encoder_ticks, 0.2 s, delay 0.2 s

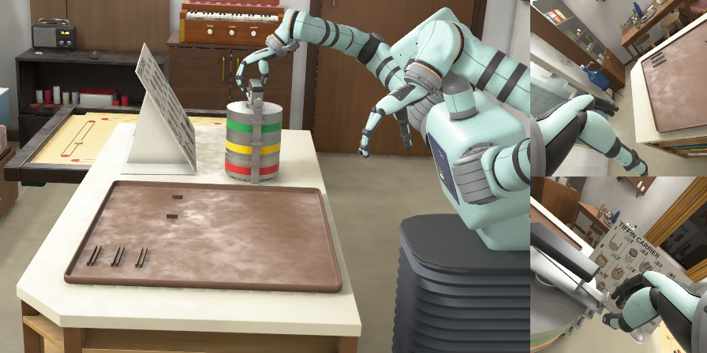R joints 132 91 -85 101 115 -81 70, 616 -283 202, 7 13 -99, 100 -3 7, 23, tips 13 20 105, 20 57 105, 5 55 105. L joints 88 137 -28 116 145 -110 84, 386 430 268, 0 0 -100, -87 -50 0, 81, tips 13 10 103, 18 -89 104, 3 -90 105. Torso joints 82. Base. Camera 637 1691 640, -3 -94 -33, -100 2 5
3552,3079,1081,3195,3359,1121,2841,23,13,20,105,20,57,105,5,55,105,3045,3608,1725,3372,3692,796,3007,81,13,10,103,18,-89,104,3,-90,105,82,0,0,2048

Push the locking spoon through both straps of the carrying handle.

3556,3077,1084,3186,3367,1113,2837,20,13,23,105,20,55,105,5,55,105,3045,3608,1724,3372,3692,796,3006,81,13,10,103,18,-89,104,3,-90,105,82,0,0,2048
